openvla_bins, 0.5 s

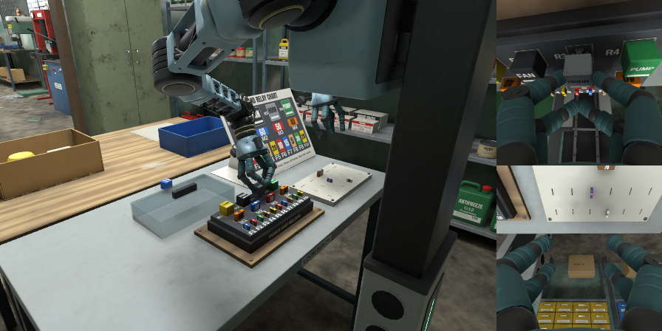R 257 -109 1014, 25 96 14, 67 -28 69, 59, tips 19 -37 131, 19 38 131, -19 38 131, -19 -38 131. L 38 50 896, 31 95 -7, 78 -21 59, 21, tips 18 19 130, 19 -19 131, -19 -5 126, -19 4 126. Base. Camera 491, 0 -92 -38

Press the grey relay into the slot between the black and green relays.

128 128 128 128 128 128 135 128 128 128 128 128 128 128 128 128 128 128 128 128 130 129 128 128 128 14 128 128 128 128 128 128 128 128 128 128 128 128 128 128 128
